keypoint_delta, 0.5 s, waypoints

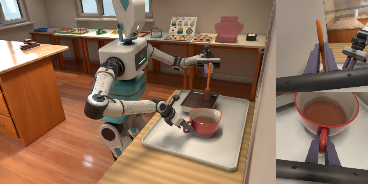R 225 708 974, 64 72 26, 38 0 -93, 14. L 339 453 1082, -23 6 -97, -97 0 23, 12. Base. Camera 762, -3 44 90, 100 7 0

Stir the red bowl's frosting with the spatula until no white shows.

R526427496485506503481504532 L550519630482497508458497509 B500500500
